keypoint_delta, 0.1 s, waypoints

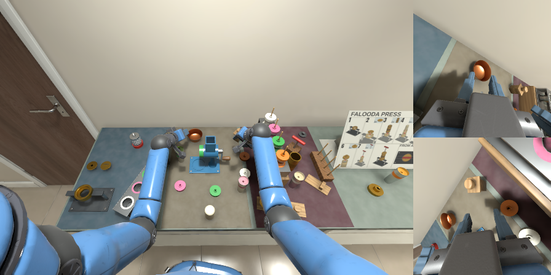R 167 727 574, -16 85 50, 77 42 -47, 51. L -120 716 611, 26 60 75, 87 -48 8, 35. Base. Camera 844, 0 77 63, 100 0 0

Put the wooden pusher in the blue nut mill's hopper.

R499502502503497505508494512 L501499509491508498504509488 B501500500
